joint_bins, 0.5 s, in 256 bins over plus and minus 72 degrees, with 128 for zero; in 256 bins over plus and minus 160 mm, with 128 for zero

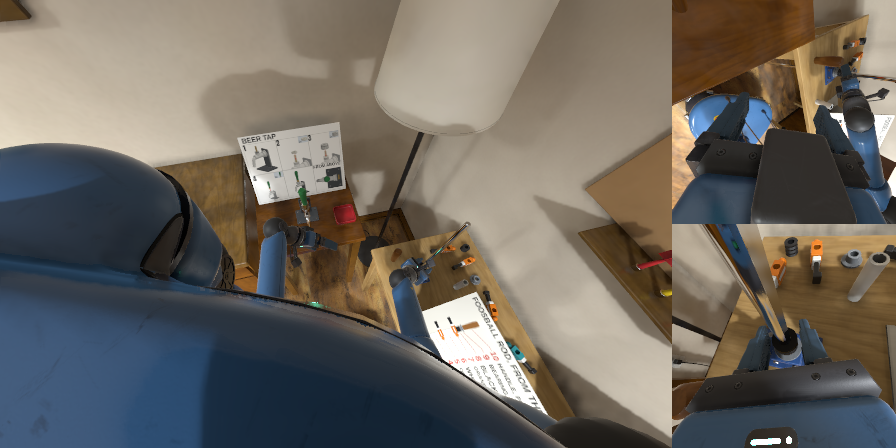R joints -23 1 65 -60 -49 -89, 519 -185 72, 66 -43 -61, -54 -84 0, 42. L joints 26 -17 112 38 -91 -12, 379 208 198, 33 -53 -78, 10 -80 59, 94. Torso joints 772. Base. Camera 90 27 980, 44 20 -87, 41 -91 0

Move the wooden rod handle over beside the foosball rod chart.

124 124 135 131 123 127 124 128 128 128 128 128 128 255 128 128 128 128
